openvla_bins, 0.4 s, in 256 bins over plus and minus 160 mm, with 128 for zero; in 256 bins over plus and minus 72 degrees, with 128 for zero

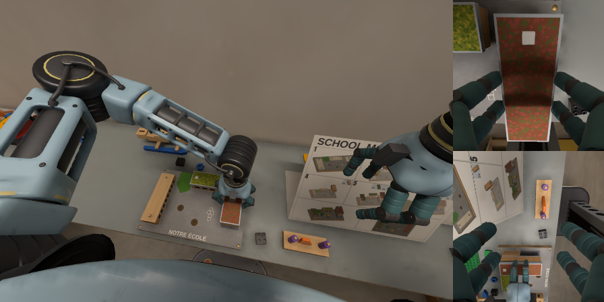R 255 74 294, 0 59 81, -15 80 -59, 66, tips 19 -41 131, 19 41 131, -19 41 131, -19 -41 131. L 22 144 499, 0 60 80, 99 14 -10, 50, tips 19 33 130, 19 -34 131, -19 -34 131, -19 33 131. Base. Camera 585, 0 -59 -80

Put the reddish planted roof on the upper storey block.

128 128 128 128 128 128 151 128 128 128 128 128 128 128 128 128 128 128 128 128 130 132 128 128 128 81 128 128 128 128 128 128 128 128 128 128 128 128 128 128 128
